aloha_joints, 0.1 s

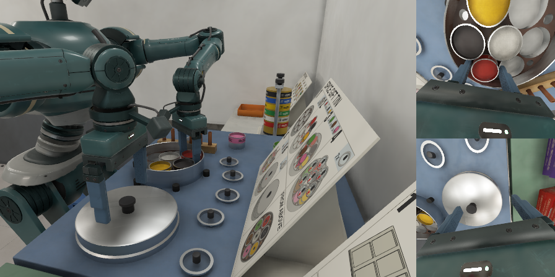R joints 103 73 -99 127 -84 91 -126, 348 -288 111, -1 0 -100, 0 -100 0, 110. L joints 99 21 -107 114 92 -74 -39, 357 31 43, 1 -1 -100, -76 65 -1, 61. Torso joints 378. Base. Camera 587 -636 365, -24 90 -36, 97 26 0
[1.724, 0.367, -1.864, 1.992, 1.600, -1.287, -0.680, 0.55, 1.802, 1.273, -1.728, 2.223, -1.473, 1.583, -2.197, 1.00, 0.378, 0.000, 0.000, 0.000]

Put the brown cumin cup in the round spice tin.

[1.742, 0.372, -1.845, 1.996, 1.625, -1.304, -0.685, 0.55, 1.802, 1.273, -1.728, 2.223, -1.473, 1.583, -2.197, 1.00, 0.378, 0.000, 0.000, 0.000]
